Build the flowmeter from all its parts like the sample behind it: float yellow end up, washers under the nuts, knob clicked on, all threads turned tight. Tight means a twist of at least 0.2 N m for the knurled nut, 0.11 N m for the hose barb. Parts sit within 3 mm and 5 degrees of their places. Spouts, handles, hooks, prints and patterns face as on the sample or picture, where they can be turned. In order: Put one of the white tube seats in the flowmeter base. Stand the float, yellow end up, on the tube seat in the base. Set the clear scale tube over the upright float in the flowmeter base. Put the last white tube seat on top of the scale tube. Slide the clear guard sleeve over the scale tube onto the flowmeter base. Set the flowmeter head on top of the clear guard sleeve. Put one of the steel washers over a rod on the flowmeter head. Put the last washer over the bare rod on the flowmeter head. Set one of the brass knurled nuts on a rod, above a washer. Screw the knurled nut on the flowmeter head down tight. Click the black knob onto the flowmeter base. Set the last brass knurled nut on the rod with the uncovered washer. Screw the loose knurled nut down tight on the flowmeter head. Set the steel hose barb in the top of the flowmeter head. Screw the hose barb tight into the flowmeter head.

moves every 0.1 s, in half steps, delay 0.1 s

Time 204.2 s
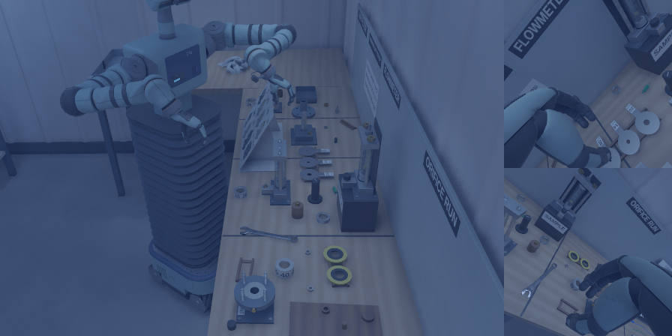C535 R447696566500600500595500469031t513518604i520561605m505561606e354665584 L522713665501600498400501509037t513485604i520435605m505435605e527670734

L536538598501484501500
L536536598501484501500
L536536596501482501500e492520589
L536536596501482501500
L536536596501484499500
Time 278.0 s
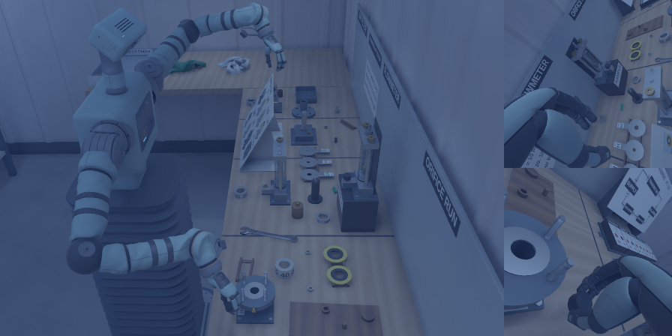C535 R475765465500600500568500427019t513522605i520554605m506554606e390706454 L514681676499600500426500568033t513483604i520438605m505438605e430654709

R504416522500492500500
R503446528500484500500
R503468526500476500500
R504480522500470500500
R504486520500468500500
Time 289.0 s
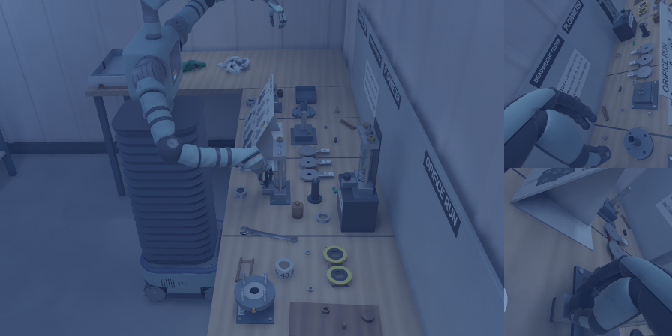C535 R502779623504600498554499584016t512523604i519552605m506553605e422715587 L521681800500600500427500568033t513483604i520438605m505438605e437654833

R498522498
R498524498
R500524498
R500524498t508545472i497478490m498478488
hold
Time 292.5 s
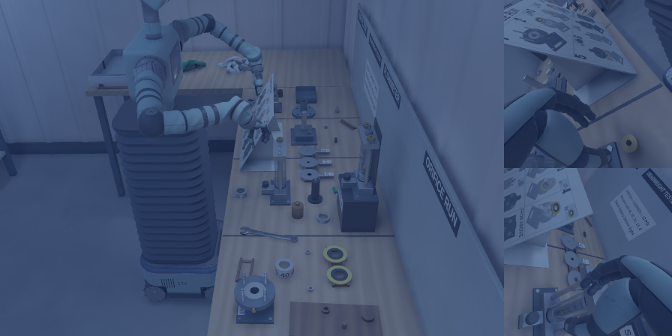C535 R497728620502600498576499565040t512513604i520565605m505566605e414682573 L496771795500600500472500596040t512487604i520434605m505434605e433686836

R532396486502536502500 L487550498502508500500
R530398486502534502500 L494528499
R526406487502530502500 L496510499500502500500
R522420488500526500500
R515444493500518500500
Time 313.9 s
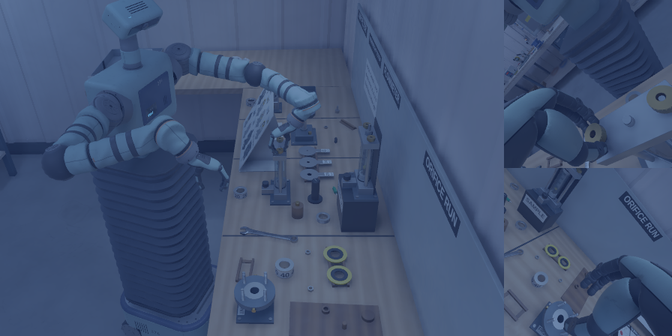C535 R465696507500600500600500497040t512513604i520565605m505566605e370667498 L515734611499600499597501524020t513478604i520446605m505446605e495685670

L499496505500450500500t500501500i500498500m500498500
L500496504500416500500t501502500i500497500m500497500
L500498504500400500500t501503500i500496500m500496500
L499498505497398499500
L498496504497398499500t500501500m500497500
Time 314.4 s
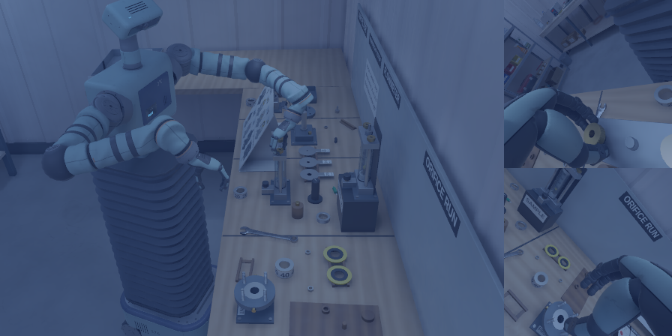C535 R466696507500600500600500497040t512513604i520565605m505566605e371667498 L516734611500600501562499578027t513482605i521442605m505442605e495688687

L498496501498398501500i500499500
L498498501498398501500t500499500
L498498501500398500500
L498496501498400501500
L498496501498400501500i499499500
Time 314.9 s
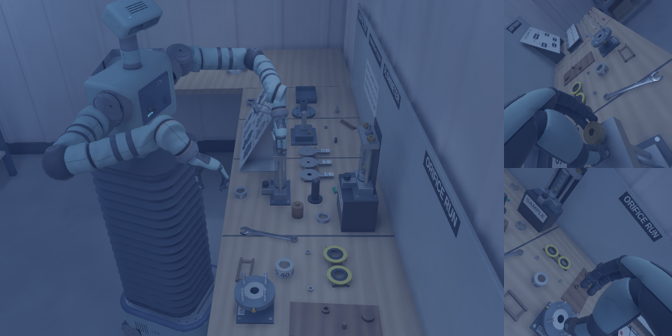C535 R465696507500600500600500497040t512513604i520565605m505566605e371667498 L516734611500600501471499596029t513482605i521441605m505440605e493683704

L498496501500398500500
L498496501499398498500
L500496500499398498500
L500498500500398500500
L501496502502398499500
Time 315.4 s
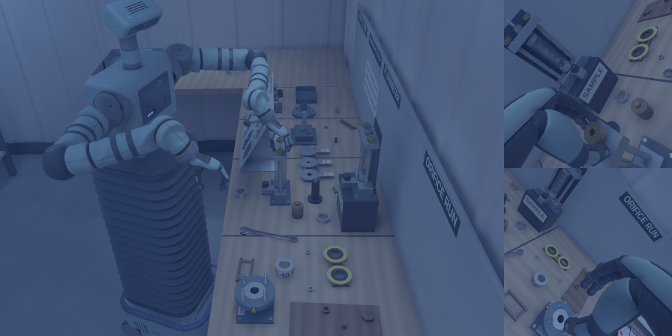C535 R465696507500600500600500496040t512513604i520565605m505566605e371667498 L516734611499600499405499531029t513482605i520440605m505440605e495681696

L499496503502404499500
L498496504502440499500
L498496504
hold
hold
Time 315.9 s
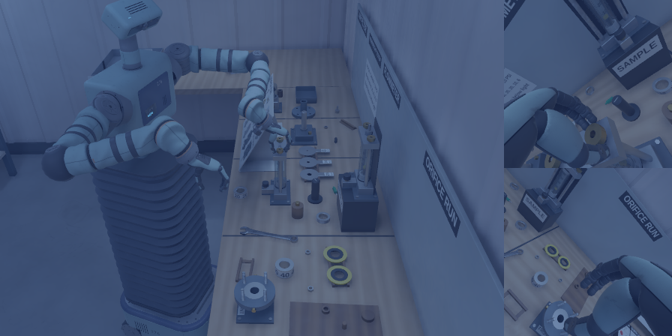C535 R465696506500600500600500496040t512513604i520565605m505566605e371667498 L516734611500600499403500476029t513482605i520440605m505440605e497678680

hold
hold
L497498499
hold
hold
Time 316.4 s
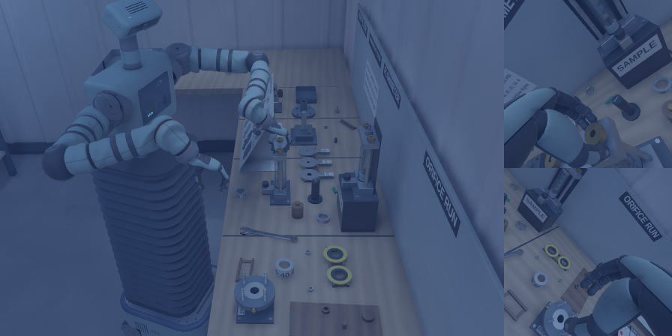C535 R465696507500600500600500496040t512513604i520565605m505566605e371667498 L516734611500600499403500476029t513482605i520440605m505440605e497678680

hold
Lt500497500i500502500m500503500
L499498503t500495500i500504500m500505500
Lt500495500m500505500
Lt500495500i500504500m500505500
Lt500501500i500504500m500505500
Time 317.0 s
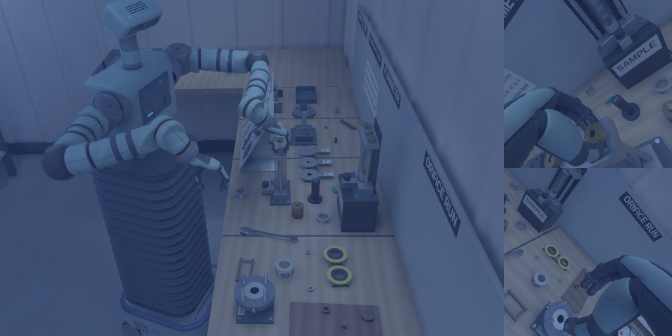C535 R465696507500600500600500497040t512513604i520565605m505566605e371667498 L516734611500600499403500476023t513478605i520443605m505444605e497678680

Lt500501500i500504500m500500499
Lt500494498i500501499m500503498
Lt501486497i500503499m500505498
L497498502500506500500t501484496i499504499m500507498
L498498504500542500500t501488497i499504499m500505498
L499498503500582500500m499506498
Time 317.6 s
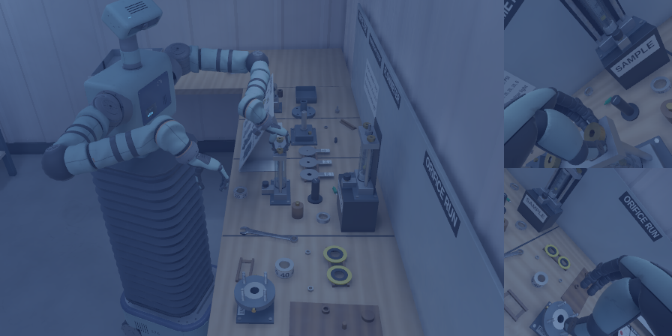C535 R465696507500600500600500497040t512513604i520565605m505566605e371667498 L515734611500600499402500482019t513476604i520444605m506445605e497678680

L499498503500600500500t501489497i499505499m499507498
L499498503498604501500t501487496i499506498m500508497
L499498503497604499500t500485495i499507498m500508497
L498498501499606498500
L498498501500604500500
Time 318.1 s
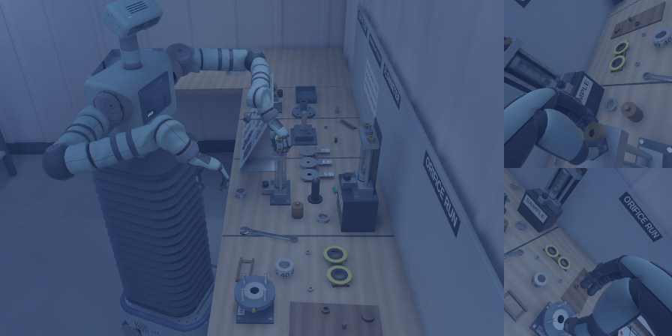C535 R466696507500600500600500497040t512513604i520565605m505566605e371667498 L515734611500600500429500570018t514476604i519444605m505445605e494684700

L498498501498602501500
L498498501498604501500
L498496501497604499500
L498496501499606498500
L496498500499606498500
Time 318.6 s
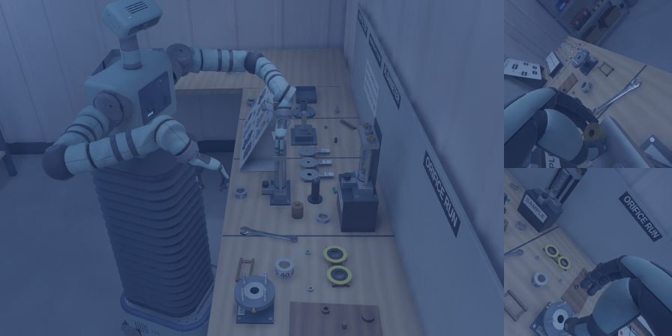C535 R465696507500600500600500496040t512513604i520565605m505566605e371667498 L516734611500600500518500598018t513476604i519445605m505445605e493685702

L496498500500604500500
L496498500500604500500
L496496500499606498500
L495496503501598497500
L495496503502562496500
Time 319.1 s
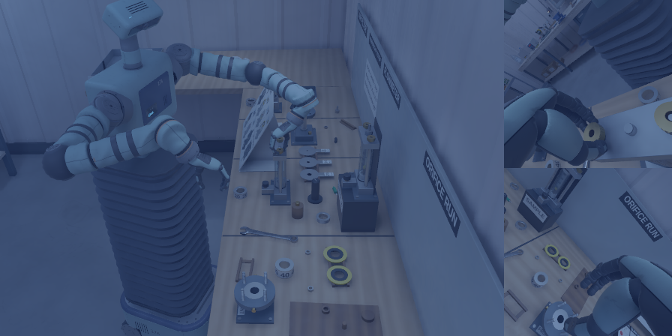C535 R466696507500600500600500496040t512513604i520565605m505566605e371667498 L516734611499600498592502539018t513476604i519445605m505446605e495687678

L497496502
L495496503502504499500
hold
Lt498484495
L497496502t499488497i500504499m500505498
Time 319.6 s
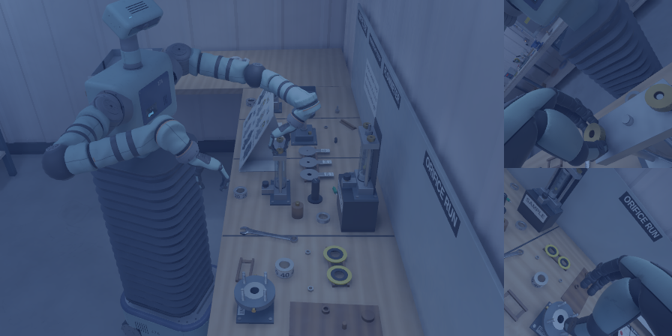C535 R466696507500600500600500497040t512513604i520565605m505566605e370667498 L516734611499600499598501522018t514477604i519446605m505446605e495686670

L497496502502498499500t500496499i500501499m500502499
L497496502502496499500t500501500i500499500m500499500
L498496504502492499500t500501500
L498498504502482499500t500501500i500498500m500498500
L498498504502450499500t500502500i500497500m500497500
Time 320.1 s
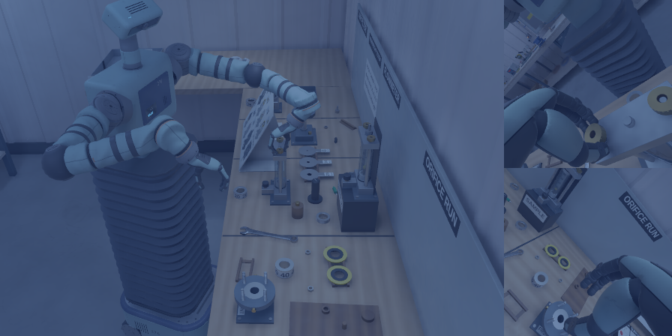C535 R465696507500600500600500497040t512513604i520565605m505566605e370667498 L515734611499600499596501527022t514480605i520444605m505445605e495686671

L498498504500416500500m500497500
L499498505500402500500i500499500e499508598
L500496507500398500500
L500496504499398498500i500499500m500498500
L498498501497398499500
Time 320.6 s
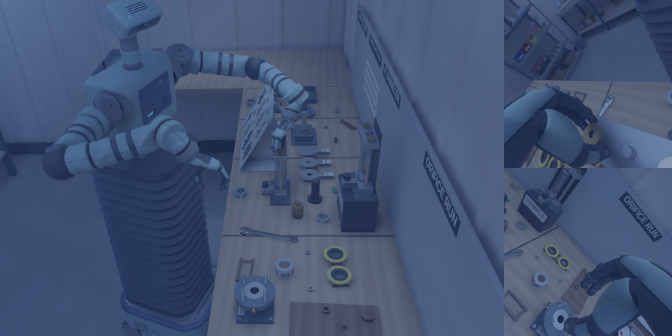C535 R465696507500600500600500497040t512513604i520565605m505566605e371667498 L516734611500600501546499589027t513481605i520442605m505442605e495688692

L498498501498398501500
L498496501498400501500t499500500i500499501
L497498502498400501500
L497498502500400500500m501499500
L498496501500398500500
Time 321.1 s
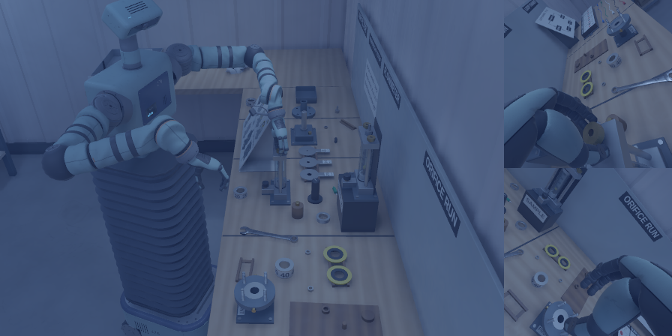C535 R465696507500600500600500497040t512513604i520565605m505566605e371667498 L515735611499600501453499588028t513481605i520440606m505440605e493680705

L500496500499396498500
L501496502499398498500
L500496500500398500500
L498496501503398501500
L499496503502406499500
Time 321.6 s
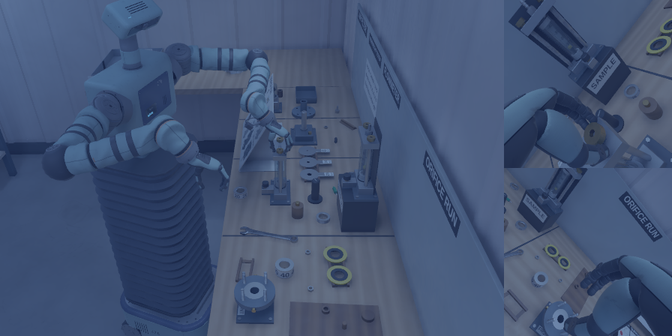C535 R465696507500600500600500496040t512513604i520565605m505566605e371667498 L515734611499600499401499512029t513481605i520440606m506440605e496680691

L499496503502440499500
hold
hold
L499498505502500499500
hold
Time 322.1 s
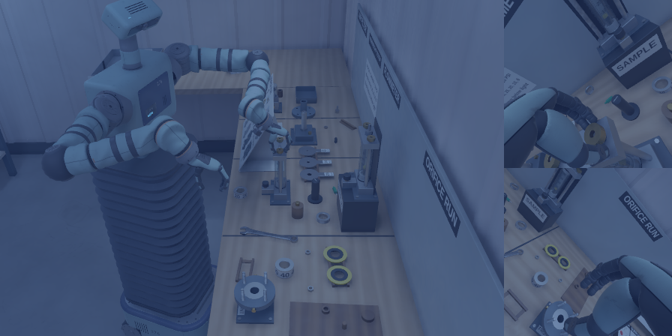C535 R465696507500600500600500496040t512513604i520565605m505566605e371667498 L516734611500600499403500476029t513481605i520440606m506440605e497676680

hold
Lt500497500i500504500m500503500
Lt500495500i500506500m500505500
Lt500495500i500506500
Lt500495500i500507500m500505500
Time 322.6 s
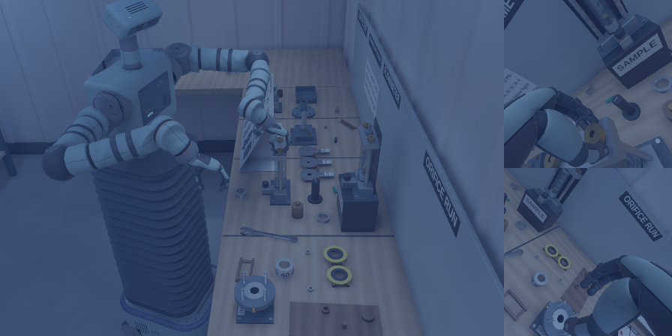C535 R465696507500600500600500496040t512513604i520565605m505566605e371667498 L516734611500600500403500476023t513479605i520444606m506443605e497676679

Lt500501500i500501499m500505500
Lt500498500i500503499m500501500
Lt501492498i499506498m499502499
Lt501485496i499508498m499504498
L498496504500508500500t501487496
L498498504498544501500t501487496i499508498m500505498
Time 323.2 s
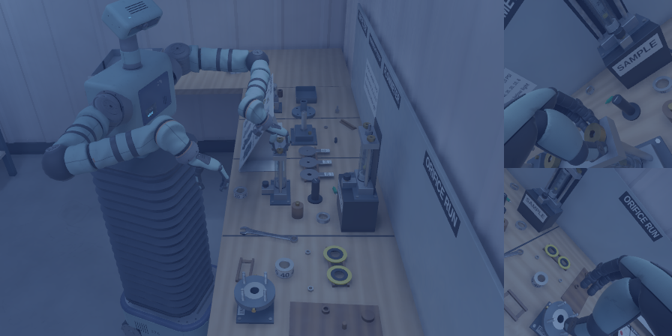C535 R465696507500600500600500497040t512513604i520565605m505566605e371667498 L516734611500600500403500477019t513477605i520446606m505445605e497676679

L499498503498582501500i499509498
L498496504500600500500t501486496m500506497e491522584
L498498504499604498500t501484496i498510497m500507498
L498498501497604499500t501484495i498511496m500507497
L497496502498604501500
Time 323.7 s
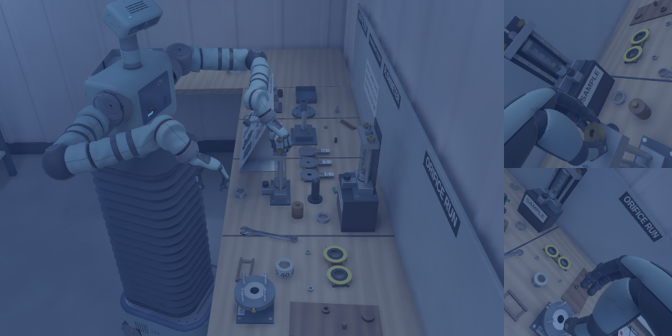C535 R466696507500600500600500497040t512513604i520565605m505566605e371667498 L516734611500600500416500555018t513476604i521446606m505445605e495681697

L498498504500604500500
L499498503498604501500
L499496503498602501500
L499496503498602501500
L497496502498604501500
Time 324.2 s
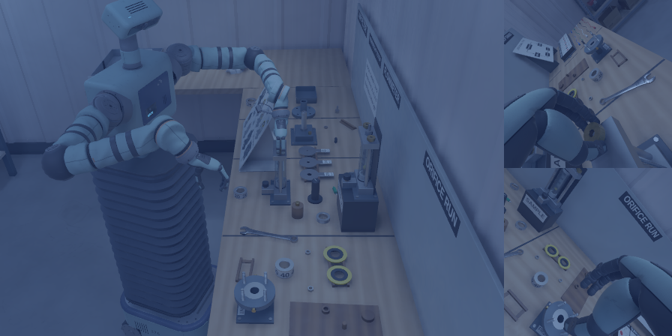C535 R465696507500600500600500496040t512513604i520565605m505566605e371667498 L516734611500600501499499600018t513476604i521446606m505445605e493682704

L497496502498604501500
L497496502498604501500
L497496502500604500500
L497496502501604497500
L497496502501596497500
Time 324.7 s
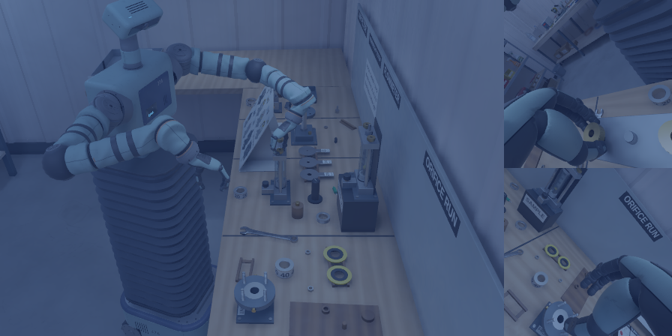C535 R466696507500600500600500496040t512513604i520565605m505566605e371667498 L516735611499600499583501555018t512476604i521446605m505445605e495687684

L497494502502560499500
hold
hold
hold
hold
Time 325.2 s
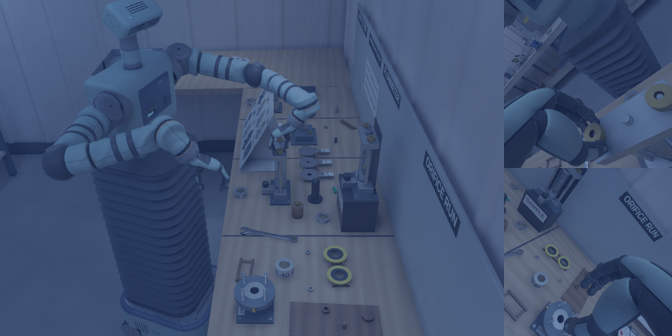C535 R466696507500600500600500497040t512513604i520565605m505566605e370667498 L516734611500600499598501522018t513477604i521447605m505446605e495685670

L498496504500500500500t501488497i498508498m500504499
Lt500494499i499504499m500502500
L498496504500498500500t500499500i500501500m500501500
L498496504500492500500t500501500i500499500m500499500
L498496504500488500500t500501500i500498500m500498500
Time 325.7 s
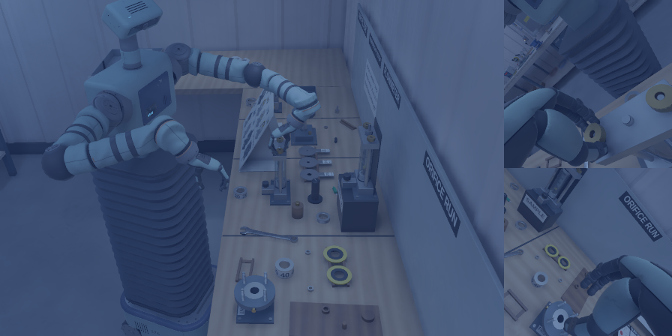C535 R465696507500600500600500496040t512513604i520565605m505566605e370667498 L515734611500600500597501523020t513479605i521446606m505445605e495685670

L498496504500468500500t500501500i500498500m500497500
L498498504500432500500t500502500i500497500
L498498504500406500500t501503499m500498499e503508593
L499496505499400498500
L500496504497398499500t500501500i500497500m500498500
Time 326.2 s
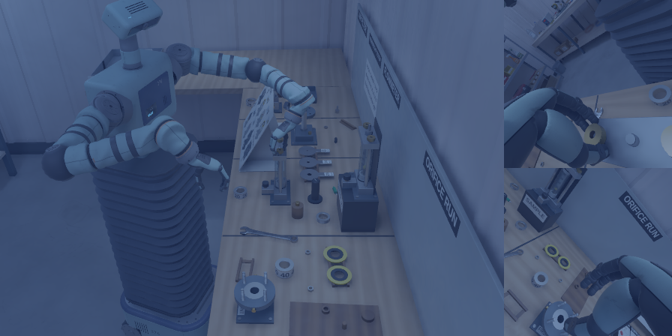C535 R466696507500600500600500497040t512513604i520565605m505566605e371667498 L515734611500600501569499572027t513482604i521442606m505442605e495687684

L499498503498398501500
L498498501498398501500i499498500
L498498501498398501500t500499500
L498496501498400501500m500499500
L498496501498400501500
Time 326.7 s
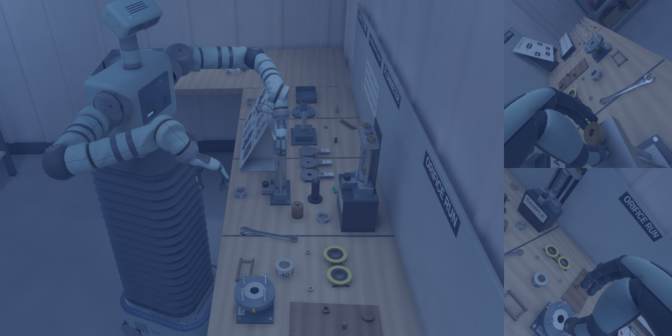C535 R465696507500600500600500497040t512513604i520565605m505566605e371667498 L516735611500600501480499598029t513482604i520440606m505441605e493681703

L498496501499400498500
L498496501499398498500
L500496500500396500500
L501498502500398500500
L501498502502398499500
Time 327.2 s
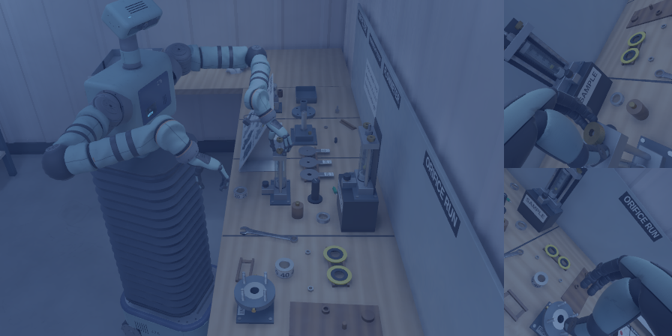C535 R465696507500600500600500496040t512513604i520565605m505566605e371667498 L515734611499600499408499540029t513482604i520440606m505440605e495679697

L499496503502398499500e507474405
L499494503502420499500
L499494503502462499500
hold
hold
